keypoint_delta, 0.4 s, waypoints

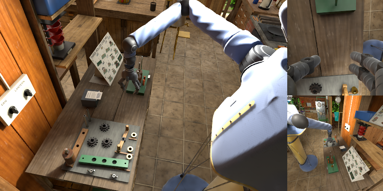R -33 932 928, 2 100 -2, 95 -2 -30, 65, tips 0 -44 176, 15 43 178, -15 43 178. Base. Camera 1116, 5 73 69, 100 -7 0

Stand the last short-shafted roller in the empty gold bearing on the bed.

R426499371496500499505500497t500500500i500501500m500500500 B500500500
